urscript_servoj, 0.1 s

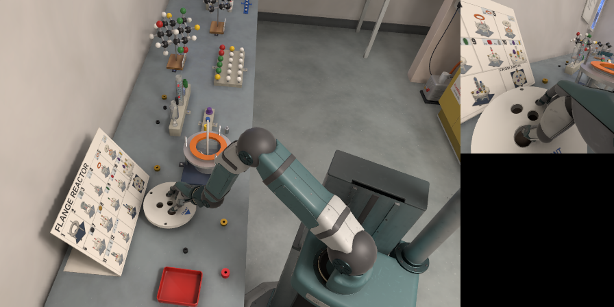R joints 103 57 107 -34 47, -43 -599 44, 35 -43 -83, -75 -66 3, 27, tips 17 19 124, 15 78 125, 6 44 72. Torso joints 700. Base. Camera 570 -136 1173, -62 -24 -74, -42 90 5
servoj([1.7990, 0.9952, 1.8747, -0.5991, 0.8126])
rq_move(183)
set_thumb([0.017, 0.019, 0.124])
set_index([0.015, 0.078, 0.125])
set_middle([0.006, 0.044, 0.072])
set_torso([0.700])
set_base([0.000, 0.000, 0.0000])

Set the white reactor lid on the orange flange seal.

servoj([1.8019, 0.9674, 1.8903, -0.5898, 0.8096])
rq_move(228)
set_thumb([0.022, 0.074, 0.096])
set_index([0.024, 0.025, 0.098])
set_middle([0.006, 0.044, 0.069])
